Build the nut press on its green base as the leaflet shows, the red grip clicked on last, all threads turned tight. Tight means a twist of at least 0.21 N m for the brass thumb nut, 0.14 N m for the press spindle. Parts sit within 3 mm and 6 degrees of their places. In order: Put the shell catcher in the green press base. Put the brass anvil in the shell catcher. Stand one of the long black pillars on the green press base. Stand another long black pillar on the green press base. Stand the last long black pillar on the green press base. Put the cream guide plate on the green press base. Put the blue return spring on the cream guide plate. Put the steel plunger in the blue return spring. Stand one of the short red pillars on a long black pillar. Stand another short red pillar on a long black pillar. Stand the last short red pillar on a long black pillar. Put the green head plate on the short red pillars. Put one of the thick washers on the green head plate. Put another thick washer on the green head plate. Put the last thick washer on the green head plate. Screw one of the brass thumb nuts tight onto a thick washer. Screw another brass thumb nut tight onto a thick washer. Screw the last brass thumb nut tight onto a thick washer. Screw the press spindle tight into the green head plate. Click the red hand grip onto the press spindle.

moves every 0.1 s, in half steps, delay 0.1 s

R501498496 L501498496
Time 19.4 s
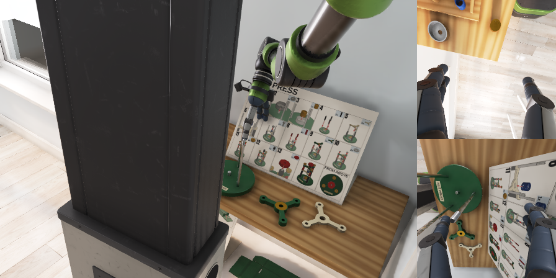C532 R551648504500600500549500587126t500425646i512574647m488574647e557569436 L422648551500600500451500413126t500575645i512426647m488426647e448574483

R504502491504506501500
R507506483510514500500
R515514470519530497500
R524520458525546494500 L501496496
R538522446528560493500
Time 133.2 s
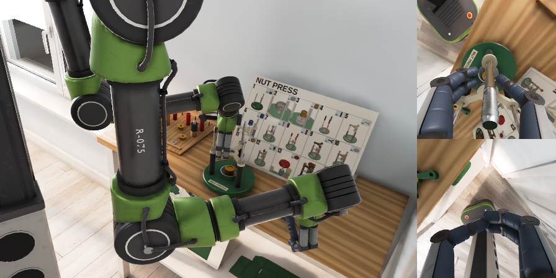C532 R562661396500600500524500403000t500496628i512503631m488505630e482611360 L526662486499600496516504599031t500525645i512477646m488478646e439611457

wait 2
L498488500
L498470500
L498444500
L498420500
L498402500
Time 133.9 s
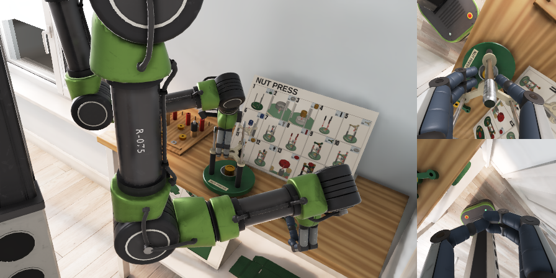C532 R562661396500600500524500403000t500496628i512503631m488505630e482611360 L526658486499600496516504599031t500525645i512476647m488476647e439611457

L498392500
L493398505500498500500
L483410515500494500500
L465434536500484500500
L442458561500472500500
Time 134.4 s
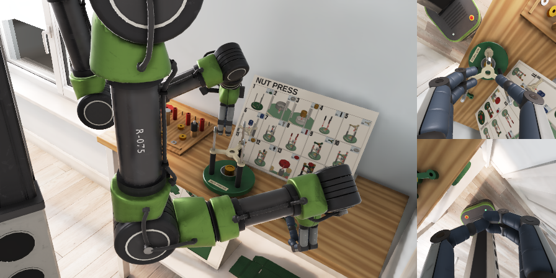C532 R562661396500600500524500403000t500496628i512503631m488505630e482611360 L526638487499600496515504599031t500525645i512476647m488476647e443610458

L422484582498464502500
L411504592498458500500
L408518595500458500500
L408528595502458500500
L408536593502458502500
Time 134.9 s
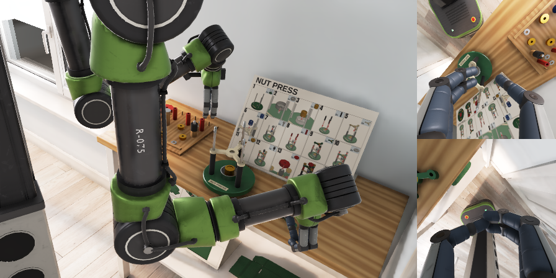C532 R562661396500600501524500403000t500496628i512503631m488505630e482611360 L511635503501600495491505599031t500525645i512476647m488476647e438611459

L411542592502458500500
L411548592504460501500
L413552590504460501500
L413554588504460503500
L414556586504460503500
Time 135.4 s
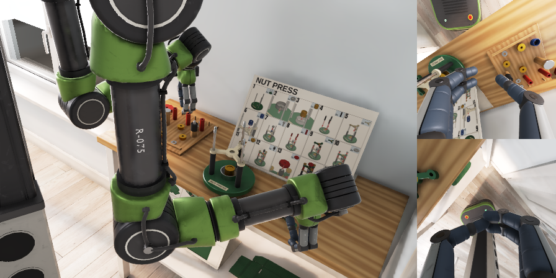C532 R562661396500600501524500403000t500496628i512503631m488505630e482611360 L493643522502600496463504593031t500525645i512476647m488476647e432611458

L416560587504462503500
L418562585506462503500
L418568583504464503500
L421572581504464503500
L430576573504468503500
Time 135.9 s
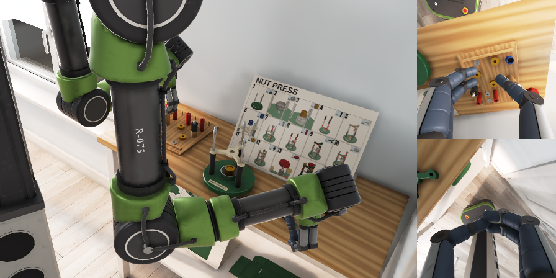C532 R562661396500600500524500403000t500496628i512503631m488505630e482611360 L476656540501600498439502579031t500525645i512476647m488476647e432611460

L443578559504474501500
L460570540504482501500
L476556520
L489536506
L496518499
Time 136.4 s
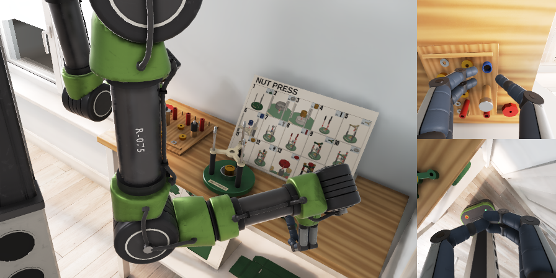C532 R562661397500600500524500403000t500496628i512503631m488505630e482611360 L465671552501600499426501567031t500525645i512476647m488476647e434611465

hold
L500502498
hold
hold
hold
